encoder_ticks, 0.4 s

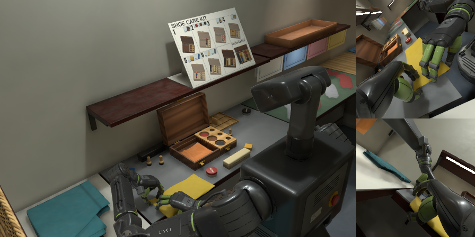R joints 38 7 -89 97 -43 -64 85, 436 160 7, 64 31 -70, 63 31 71, 52, tips 15 13 124, 24 80 126, 7 81 125, -10 40 66, -21 39 60. L joints 50 34 -44 75 90 -81 -65, 512 158 16, 0 -7 -100, 0 100 -7, 30, tips 15 -24 124, 24 -69 125, 6 -70 125, -10 -40 66, -22 -39 60. Torso joints 375. Base. Camera -331 658 913, 69 -54 -48, -64 -77 -6
2479,2129,1035,3155,1558,1318,3019,52,15,13,124,24,80,126,7,81,125,-10,40,66,-21,39,60,2617,2432,1547,2907,3071,1123,1314,30,15,-24,124,24,-69,125,6,-70,125,-10,-40,66,-22,-39,60,375,0,0,2048

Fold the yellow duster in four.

2479,2131,1036,3160,1560,1317,3017,41,15,19,124,24,75,126,7,76,125,-10,41,66,-21,39,59,2613,2429,1546,2906,3071,1127,1313,11,15,-29,124,24,-63,126,6,-65,125,-10,-40,65,-21,-39,60,375,0,0,2048
